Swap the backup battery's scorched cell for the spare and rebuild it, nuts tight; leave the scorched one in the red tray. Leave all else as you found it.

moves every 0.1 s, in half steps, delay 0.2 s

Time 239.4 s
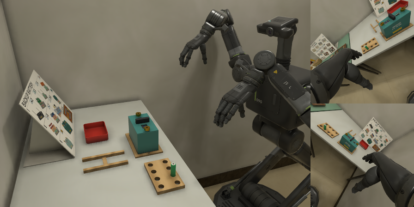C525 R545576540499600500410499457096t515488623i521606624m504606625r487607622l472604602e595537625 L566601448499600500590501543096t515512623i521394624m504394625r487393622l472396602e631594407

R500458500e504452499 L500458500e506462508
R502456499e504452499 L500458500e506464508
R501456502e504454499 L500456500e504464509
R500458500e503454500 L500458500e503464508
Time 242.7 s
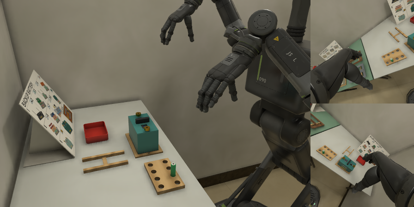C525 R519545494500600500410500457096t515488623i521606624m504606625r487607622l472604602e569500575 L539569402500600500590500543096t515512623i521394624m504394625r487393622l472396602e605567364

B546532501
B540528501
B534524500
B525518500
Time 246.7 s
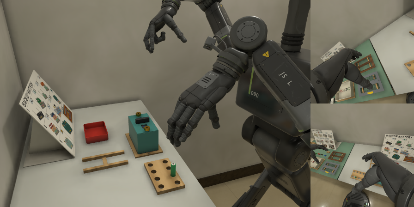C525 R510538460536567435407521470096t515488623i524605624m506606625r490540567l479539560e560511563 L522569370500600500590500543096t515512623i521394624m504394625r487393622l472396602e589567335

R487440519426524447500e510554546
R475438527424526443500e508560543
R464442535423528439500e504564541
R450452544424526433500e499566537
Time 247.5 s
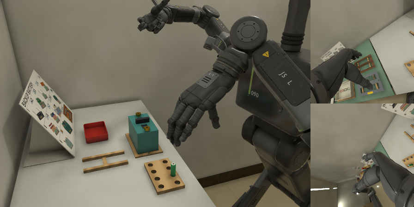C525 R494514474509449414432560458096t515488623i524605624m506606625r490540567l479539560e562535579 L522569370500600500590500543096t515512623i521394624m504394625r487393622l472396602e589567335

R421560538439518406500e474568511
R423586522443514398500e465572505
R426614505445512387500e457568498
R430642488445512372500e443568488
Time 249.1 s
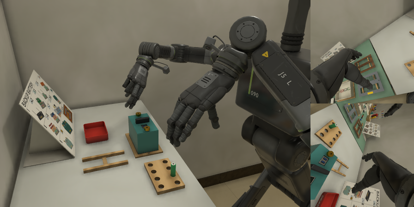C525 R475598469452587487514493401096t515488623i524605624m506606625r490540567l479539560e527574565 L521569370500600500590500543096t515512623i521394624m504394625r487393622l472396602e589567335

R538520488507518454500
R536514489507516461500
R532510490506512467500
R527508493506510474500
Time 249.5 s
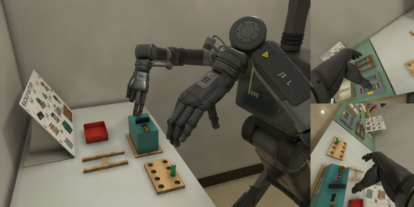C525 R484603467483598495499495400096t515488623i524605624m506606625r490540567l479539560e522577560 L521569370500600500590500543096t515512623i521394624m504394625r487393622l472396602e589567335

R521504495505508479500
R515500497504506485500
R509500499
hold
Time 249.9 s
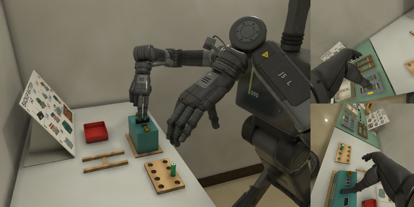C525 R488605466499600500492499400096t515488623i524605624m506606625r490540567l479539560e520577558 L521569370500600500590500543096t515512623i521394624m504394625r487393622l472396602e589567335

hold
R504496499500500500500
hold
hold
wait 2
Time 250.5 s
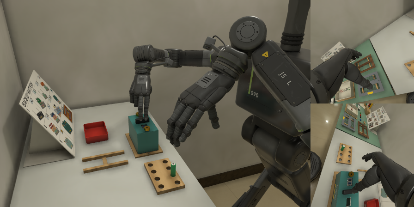C525 R489605466500600500492500400096t515488623i524605624m506606625r490540567l479539560e520577558 L521569370500600500590500543096t515512623i521394624m504394625r487393622l472396602e589567335

R504496499
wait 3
R503514500t500505501i500491501m500494500 L516498489e519490489
R503530500t500511501i500486501m500489500 L531498474e546480475
R504536499t500511501i500487500m500488500e505514504 L551496457e575478465
R504528499t500513500i500489500m500488500 L563496446e593474459
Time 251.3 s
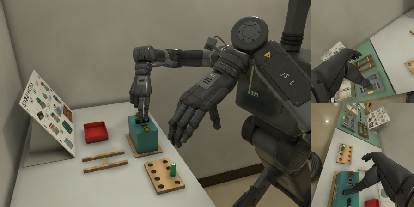C525 R489608466500600500492500400090t515493624i524596626m506600625r490540567l479539560e521578558 L524569367500600500590500543096t515512623i521394624m504394625r487393622l472396602e593566333

R504518499t500512500i500488500m500488500 L571502438e603482462
Rt500512500i500487500m500488500 L570496439e600488472
Rt500513500i500488500m500488500 L563500446e584504480
Rt500511500i500495500m500488500 L551494457
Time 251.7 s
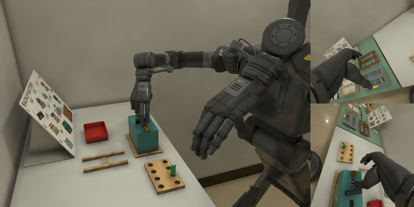C525 R489612466500600500492500400059t515509624i524580625m506585625r490540567l479539560e522580559 L537570356500600500590500543096t515512623i521394624m504394625r487393622l472396602e613562325

Rt500509500i500495500m500495500 L537500469
Rt500502500m500495500 L527498479
Rt500503500 L515498490
Rt500506499i499496499m500495499r500501499
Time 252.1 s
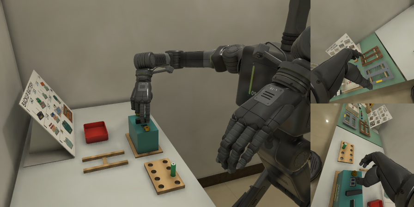C525 R489612466500600500492500400039t515520624i524573625m506575625r490540567l479539560e522580559 L545569349500600500590500543096t515512623i521394624m504394625r487393622l472396602e624563324

Rt500501500i499500500m500499500
Rt499500500i500501500
Rt500498500
hold
hold
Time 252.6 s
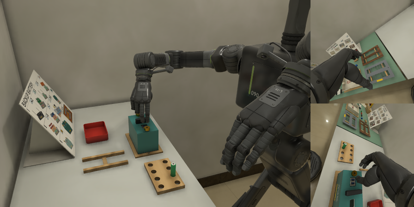C525 R489612466500600500492500400036t515521624i524572625m506572625r490541566l479539560e522580559 L546569348500600500590500543096t515512623i521394624m504394625r487393622l472396602e625563324

hold
hold
R498500501 L502498499
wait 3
R503500500500514500500
R503500500500532500500
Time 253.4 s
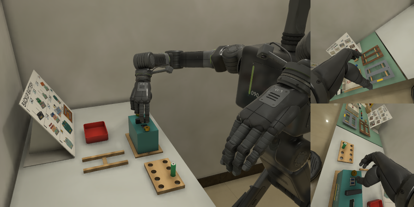C525 R489612466500600500492500400036t515521624i524572625m506572625r490541566l479539560e522580559 L546569348500600500590500543096t515512623i521394624m504394625r487393622l472396602e625563324

R501504502500552500500
R503504500500564500500
R503506500501572502500
R503506500501578502500
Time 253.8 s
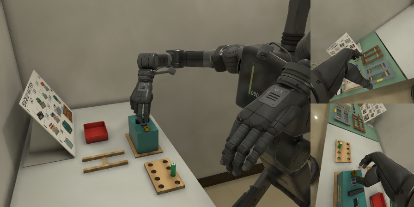C525 R489613466500600500466500406036t515521624i524572625m506572625r490541566l479539560e524579561 L546569348500600500590500543096t515512623i521394624m504394625r487393622l472396602e625563324

R502508499500580500500
R502508499500580500500
R502506499500580500500
R502506499500580500500
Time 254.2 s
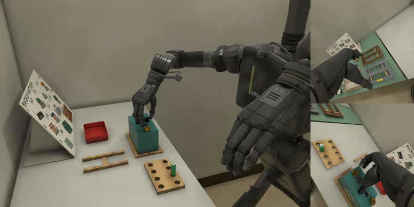C525 R489615467500600500422500437036t515521624i524572625m506572625r490541566l479539560e521581558 L546569348500600500590500543096t515512623i521394624m504394625r487393622l472396602e625563324

R502508499500580500500
R502508499500580500500e461524427
R502506499502578499500e459502424
R502506499502576499500e457472432
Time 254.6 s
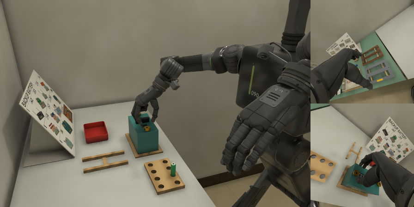C525 R490617466500600499401500488036t515521624i524572625m506572625r490541566l479539560e514587545 L546569348500600500590500543096t515512623i521394624m504394625r487393622l472396602e625563324

R503506500503566500500e459436445
R501504502503556500500e466418458
R501500504502542499500e477430467
R501500504502530499500e486454480
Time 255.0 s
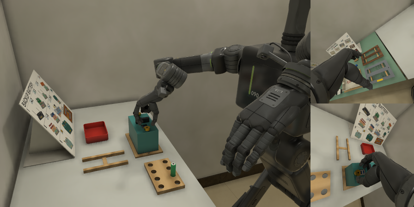C525 R490618466499600500407500537036t515521624i524572625m506572625r490541566l479539560e506577534 L546569348500600500590500543096t515512623i521394624m504394625r487393622l472396602e625563324

R500500503500516500500
R501498502
hold
hold
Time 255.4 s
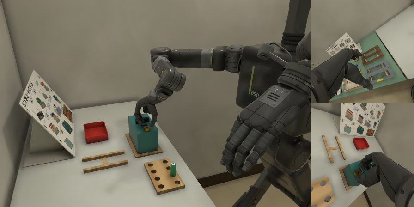C525 R489619466500600500416499554036t515521624i524572625m506572625r490541566l479539560e505571531 L546569348500600500590500543096t515512623i521394624m504394625r487393622l472396602e625563324

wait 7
R501500502
R503504500e499492498
R503508500e498486501
R503508500e498486501
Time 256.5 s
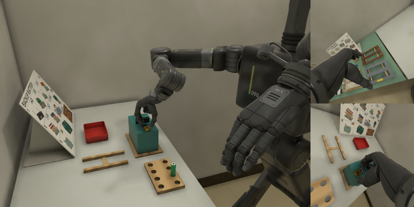C525 R490619466500600500415500553036t515521624i524572625m506572625r490541566l479539560e505571531 L546569348500600500590500543096t515512623i521394624m504394625r487393622l472396602e625563324

R503508500e498488501
R501508502e499488498
R501508502e499490498
R501506502e499490496
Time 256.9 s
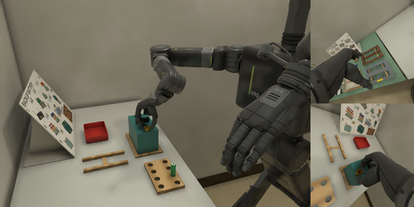C525 R490621466500600500415500553036t515521624i524572625m506572625r490541566l479539560e504568530 L546569348500600500590500543096t515512623i521394624m504394625r487393622l472396602e625563324

R501508502e499488498
R501508502e499490496
R501508502e499490496
R501508502e499490496
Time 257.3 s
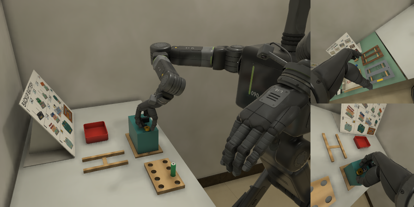C525 R490623466500600500415500553036t515521624i524572625m506572625r490541566l479539560e504566530 L546569348500600500590500543096t515512623i521394624m504394625r487393622l472396602e625563324

R501508502e499490496
R501508502e499488498
R501498502e501506504
hold
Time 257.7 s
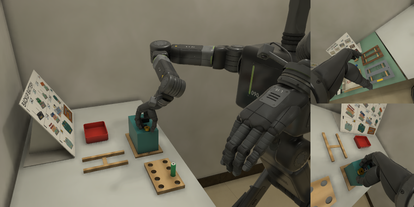C525 R490624466499600500416499554036t515521624i524572625m506572625r490541566l479539560e504563529 L546569348500600500590500543096t515512623i521394624m504394625r487393622l472396602e625563324

hold
hold
hold
hold
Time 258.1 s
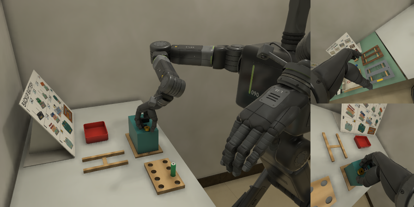C525 R490624466500600500415500553036t515521624i524572625m506572625r490541566l479539560e504565530 L546569348500600500590500543096t515512623i521394624m504394625r487393622l472396602e625563324

R502496503
R502494503e500486500
R501494502
hold
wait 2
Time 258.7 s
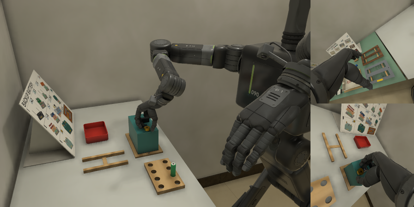C525 R490624466500600500415500553036t515521624i524572625m506572625r490541566l479539560e504563530 L546569348500600500590500543096t515512623i521394624m504394625r487393622l472396602e625562324

Rt500502500i500498500m500497500
Rt500505500i500496500m500495500
Ri500496500m500495500
Rt500504500i500496500m500495500
Rt500503500i500496500m500495500
Rt500503500i500496500m500495500
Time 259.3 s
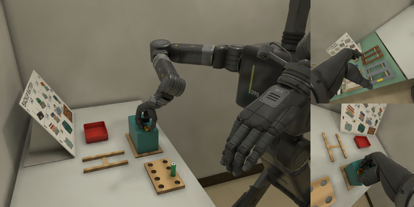C525 R490624466500600500415500553026t515526624i524568625m506566625r490541566l479539560e504563530 L546569348500600500590500543096t515512623i521394624m504394625r487393622l472396602e625562324

Rt500503500i500496500m500495500
Rt500503500i500496500m500499499
Rt500499500i500496500m500500499
Ri500496500
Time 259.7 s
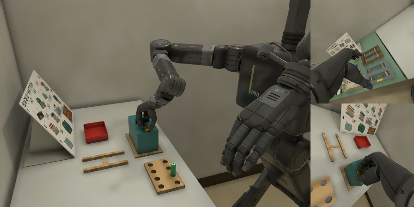C525 R490624466500600500415500553020t515528624i524563625m506563626r490541566l479539560e504563530 L546569348500600500590500543096t515512623i521394624m504394625r487393622l472396602e625562324

Rt500504499i500499499m500498499
Rt501513497i499495498m500494498r500500498l500501498
Rt501517495i498493497m500492497r500500497l501500497
Rr500500497l501500497
R501498502500498500500m500492497r500500497l501500497
R501498502500490500500i499492498r500500497
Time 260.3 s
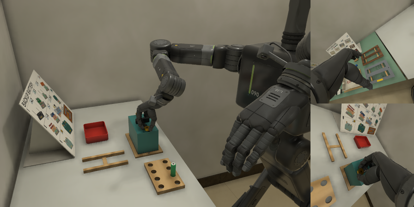C525 R490624466500600500415500553016t516530624i523561625m506562625r490540563l479539557e504563530 L546569348500600500590500543096t515512623i521394624m504394625r487393622l472396602e625562324

R501498502500478500500t500515496r500500497l500500498
R501498502500468500500r500500497l500500498
R502498503500462500500t500516495l500500498
R502498503499460498500t501517494i499492497m499491496r500501497l500501498
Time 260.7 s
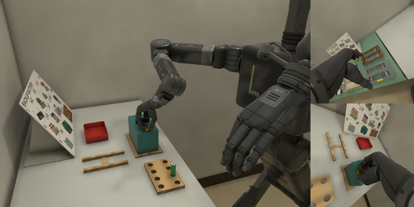C525 R490624466500600501409500542016t516530624i524561625m507562625r490540560l479539554e505563533 L546569348500600500590500543096t515512623i521394624m504394625r487393622l472396602e625562324

R501498502499456498500t501518494
R501498502498452501500t501520493i498491496m499490495l500501499
R501498502498444501500t501521493i498491497r499501499l500501499e527494552
R501498502500434500500m500490496
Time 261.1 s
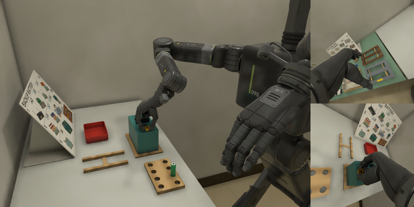C525 R490624466500600500401500511016t516530624i524560625m506562624r490541557l479540552e509562541 L546569348500600500590500543096t515512623i521394624m504394625r487393622l472396602e625562324

R501498502500422500500r499501499l500501499
R501498502499410498500
R501498502499402498500
R501498502497408500500e542490549 Le499500498
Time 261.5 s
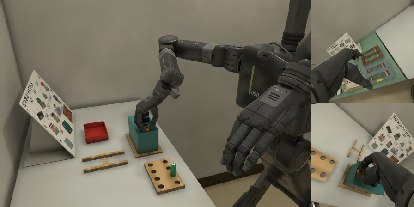C525 R490624466500600501409501459016t516531624i523560625m506562625r490542556l478542551e517562554 L546569348500600500590500543096t515512623i521394624m504394625r487393622l472396602e625563324

R501498502497416500500
R501498502497422500500
R500498500497426500500
R498498501499428498500
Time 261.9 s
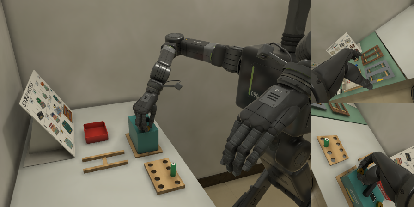C525 R490624466500600501450501413016t516531624i523561625m506562625r490542556l478542551e523561562 L546569348500600500590500543096t515512623i521394624m504394625r487393622l472396602e625563324

R500498500500424500500
R500498500500420500500t499520493r500501500e478516476 Le501500502
R500498500500416500500
R500498500500408500500
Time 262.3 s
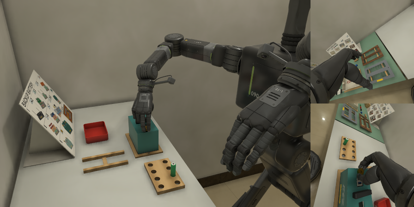C525 R490623466500600501500501400016t516531624i523561625m506562625r490542556l478542551e520562559 L546569348500600500590500543096t515512623i521394624m504394625r487393622l472396602e625563324

R500498500500400500500
R500498500499398498500
R500498500499398498500
R500498500502404499500e459500421
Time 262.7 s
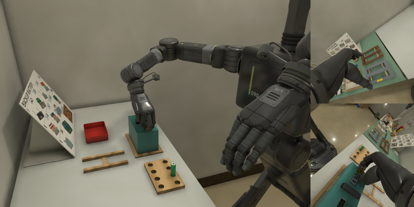C525 R490623467500600500562500422016t516531624i523561625m506562625r490543556l478542551e512566548 L546569348500600500590500543096t515512623i521394624m504394625r487393622l472396602e625563324

R502498499503414500500
R502498499503432500500
R502498499502452499500e486492459
R502498499500476500500
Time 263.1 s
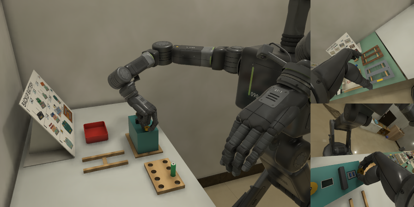C525 R490623467500600500595500470016t516531624i523561625m506562625r490543556l478542551e506566534 L546569348500600500590500543096t515512623i521394624m504394625r487393622l472396602e624563324

R503498500501490502500
R503498500
hold
Rt499519493i499491497
